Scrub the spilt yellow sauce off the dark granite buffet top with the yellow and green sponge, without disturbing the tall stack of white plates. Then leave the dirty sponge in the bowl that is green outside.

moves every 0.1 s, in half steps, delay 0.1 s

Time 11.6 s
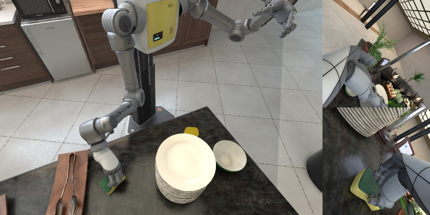C549 R449681306487592462577485438036t514522635i525576636m507573636r489565631e462666413 L600557406424513437435482574104t509510633i525388635m507387635r489387631e623613511

Re372502528
R503494508e397496521
R510486519500500498500e433494518
R516474532e447494522
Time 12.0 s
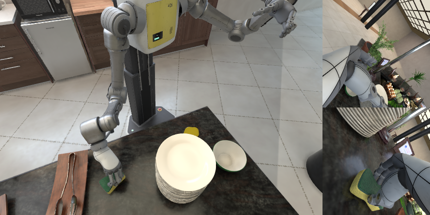C549 R449680307487592462577485438037t514522635i526576636m507573636r489565631e437667419 L599557405424513437435482574104t509510633i525388635m507387635r489387631e623613511

R523464545500496498500e453494524
R531462562500488498500e468496530
R539464573500480498500
R546472580500476498500e459492539
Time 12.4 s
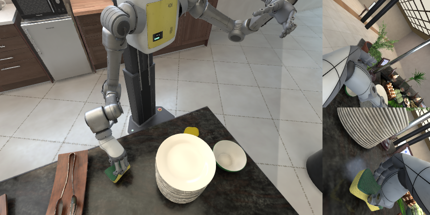C549 R455673317490592462580485442037t514522635i526576636m507573636r489565631e428666425 L599557405424513437435482574104t509510633i525388635m507387635r489387631e623613511

R552480585500474500500e436484540
R556488586500474500500e453488540
R560494584502474498500e471492537
R567496577502474498500e467488522
